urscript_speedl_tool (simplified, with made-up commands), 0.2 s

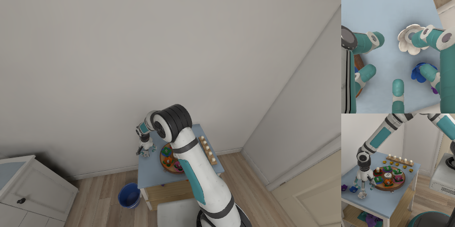R -177 785 507, -1 100 6, -26 -6 96, 65, tips 0 -41 147, 39 -13 147, 24 33 147, -24 33 147, -38 -13 146. Base. Camera 873, 0 63 77, 100 0 0

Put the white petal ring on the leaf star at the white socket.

speedl(in_tool([0.088, 0.057, 0.058, 0.02, -0.03, -0.04]), a=5)
rq_move(149)
set_thumb([0.000, 0.000, 0.000])
set_index([0.000, 0.000, 0.000])
set_middle([0.000, 0.000, 0.000])
set_ring([0.000, 0.000, 0.000])
set_little([0.000, 0.000, 0.000])
set_base([0.000, 0.000, 0.00])
